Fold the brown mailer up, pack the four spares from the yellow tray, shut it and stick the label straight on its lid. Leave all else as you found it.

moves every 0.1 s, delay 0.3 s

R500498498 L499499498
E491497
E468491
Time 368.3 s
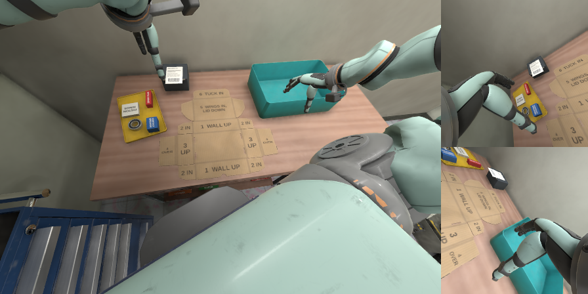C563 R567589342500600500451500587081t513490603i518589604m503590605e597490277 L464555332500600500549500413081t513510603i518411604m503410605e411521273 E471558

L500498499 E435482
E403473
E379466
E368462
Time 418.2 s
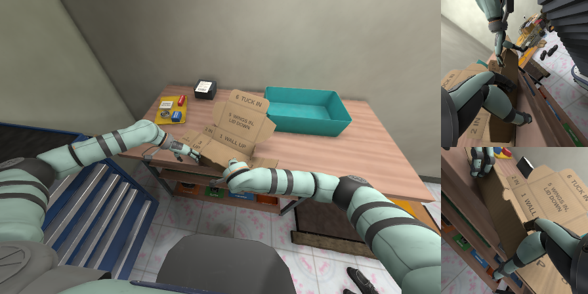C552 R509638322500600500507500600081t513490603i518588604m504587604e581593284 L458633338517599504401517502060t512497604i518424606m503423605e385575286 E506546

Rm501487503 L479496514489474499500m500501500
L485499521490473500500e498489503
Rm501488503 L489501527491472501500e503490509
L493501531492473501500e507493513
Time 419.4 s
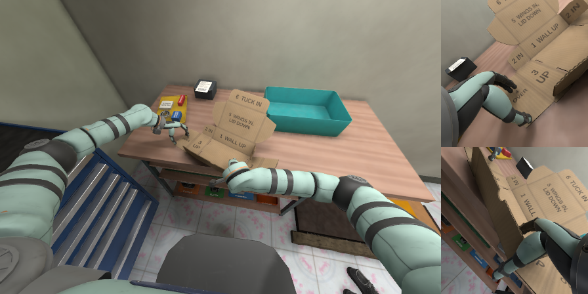C552 R508638321500600501507499600081t513489603i518588605m504587606e581593284 L453636371521595476431497428059t512497604i518424606m503425605e401572301 E506546

Rm501493501 L502499499500500500500
Rm501493501
Rm501494502 L502499499
Rm501494502 L510499495
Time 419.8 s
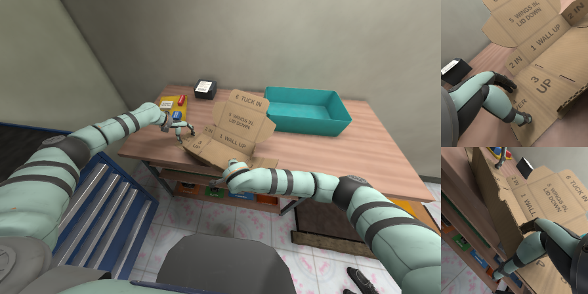C552 R509638322500600500506499600081t513489603i518588605m503588605e581593284 L456636371520595476431496428059t512497604i518424606m503425605e403572302 E506546

R501506497 L517499489501502500500
Rm501495502 L509494484503506501500
L497490481506510501500
L492490481507513501500e482493489
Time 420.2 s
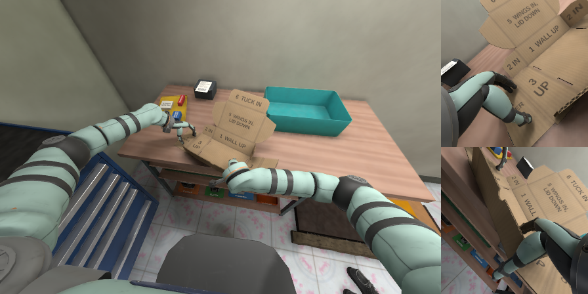C552 R508638321500600500506500600081t513489603i518588605m504588605e581593284 L460636368519595477429497430059t512497604i518424606m503425605e402572302 E506546

L492492483508514501500
Rm501495502 L494493486508514500500
Rm501496502 L496494487507515500500
L500495488508515500500
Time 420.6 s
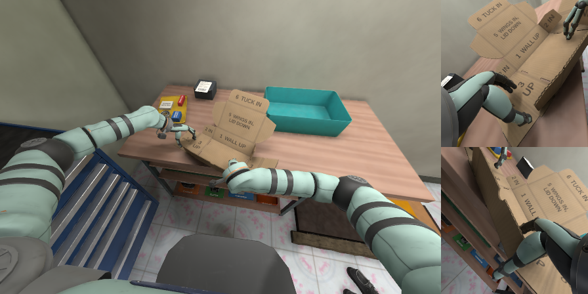C552 R509638322500600500507500600081t513489603i518588605m503588605e581593284 L457633361514598484418503443059t512497604i518424606m503425605e395570298 E506546

L503496488508514499500
Rt500501500 L505496488508514499500
Rm501497502 L507497488508514498500
L510498487508514498500
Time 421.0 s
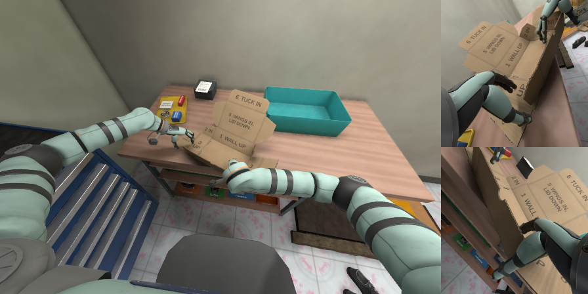C552 R509638322500600500507500600081t513489603i518588605m504588605e581593284 L456631356512599494408509463059t512497604i518424606m503425605e391571294 E506546

L515497488508514499500
L523499490508513501500
Rt500499500m501497502 L531501493508512503500
L535504499507510505500
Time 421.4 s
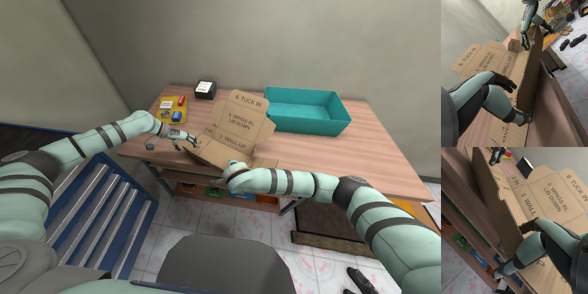C552 R509638322500600500507500600081t513490603i518588605m504589605e581593285 L461630351514599504402515486059t512497604i518424606m503425605e390573292 E506546

Rm500498502 L533508505506508506500e525503519
L527510509505506505500e525503517
L520510511504504503500
L511506507
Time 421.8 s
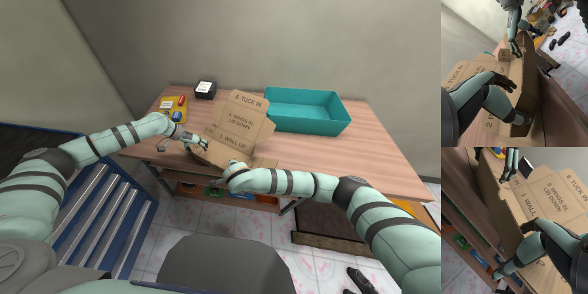C552 R509638322500600500507500600081t513489603i518588605m503589605e581593285 L474633351509599513400509503061t513499604i518424606m503425605e398575298 E506546

L504501502501500501500t500498501
Rm501499502 L501499500
hold
Lt500498500
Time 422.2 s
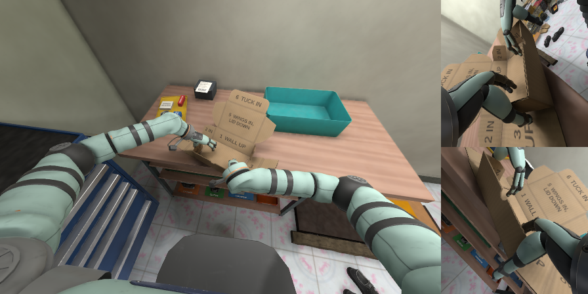C552 R508638322500600500506500600081t513489603i518588605m503589605e581593285 L479636354506598517400505507060t513498604i518424606m503425605e404577301 E506546

hold
L502500501
hold
Rm501499501
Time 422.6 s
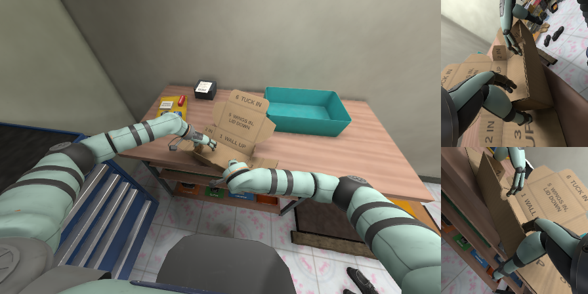C552 R508638322500600500507500600081t513489603i518588605m504589606e581593285 L480636354506598517400505507059t513496605i518424606m503425605e404577301 E506546

Lt500501500
Rm501500501
hold
L496496497499499499500i500504500m500505500
L487491491497497497500t500501500
L476488489495495495500m500505500
Rm500500501 L467488492494494494500i500504500m500504500
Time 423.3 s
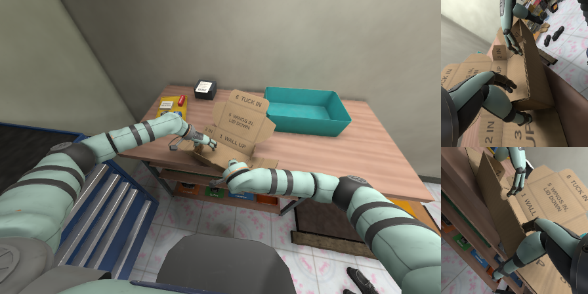C552 R508638321500600500507500600081t513489603i518588605m504589605e581593285 L479635353507598516400506506059t513497605i518425606m503426605e403577301 E506546

L465485497494493494500i500500499m501500500
L469479500494493496500t501489500i500506500m500503500
L475474503493493498500t500499500i500502500m500501500
L480470504492492498500t500497500
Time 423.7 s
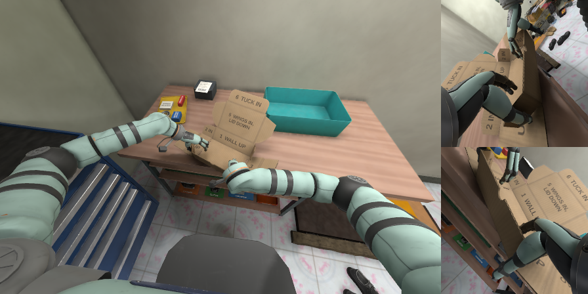C552 R508638321500600500507500600081t513489603i518588605m503590605e581593285 L468630350513599510401513498055t512497605i517429606m503431605e392574294 E506546

Rm501500502 L489474505489490495500t500497500i500503500m500502500
L500486505484489490500t501479497i500513498m500507498
L507496505479487485500t500499500i500499500m500499500
L512500505476484482500t500502500m500498500
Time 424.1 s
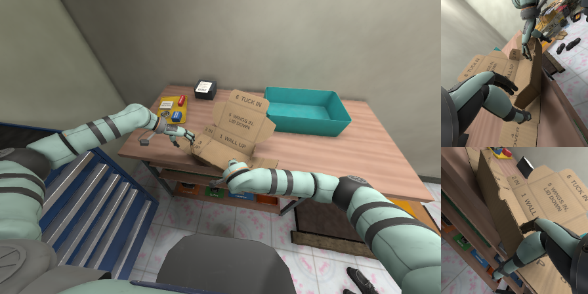C552 R509638322500600500506500600081t513489603i518588605m503590605e581593285 L457618351519598499404518481048t513493605i517433605m503432605e386567291 E506546

L514501505474483481500m500496501e512528499
L514502504473483480500e515540493
L514503503472482479500e517544489
L514504502472482480500e518543486
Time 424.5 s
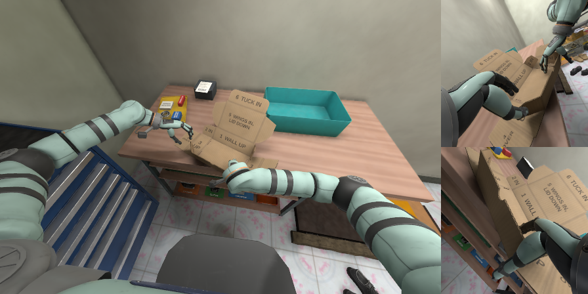C552 R509638322500600500507500600081t513489603i518588605m503589605e581593285 L462616352542587476415529455042t513488605i518433605m503433605e390575292 E506546

L515504502473482480500e520542483
Rt499501500m501501501 L516503502473482479500e521540480
L515503501474483480500e517532480
L514504500475484482500e511524481
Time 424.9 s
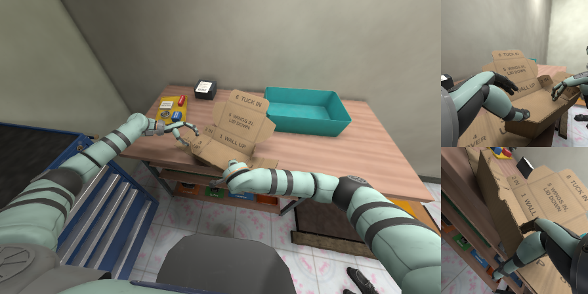C552 R509638322500600500507500600081t513489603i518588605m503589605e581593285 L470617353578549460444523420045t513489605i518432605m503432605e398594285 E506546

L513503501478486484500e512521482
L511502500483489487500e511518484
Rt500499500 L507500500489493491500
L503500500495497496500
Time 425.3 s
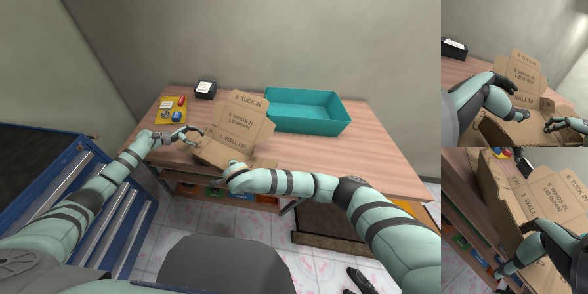C552 R508638322500600500507500600081t512490603i518588605m503590605e581593285 L475617354594514468467504406045t513489605i518432605m503432605e404606277 E506546

hold
hold
Rt501501500 L501499500
L499499503502501504500
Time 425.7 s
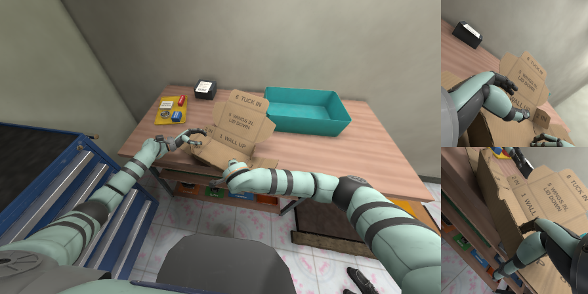C552 R508638322500600500507500600081t512489603i518588605m503590605e581593285 L478617354597500476476493403045t513489605i518432605m503432605e406608274 E506546

L496498508505504511500
L494497512508508519500
L491496516511511524500
L490495518512512527500
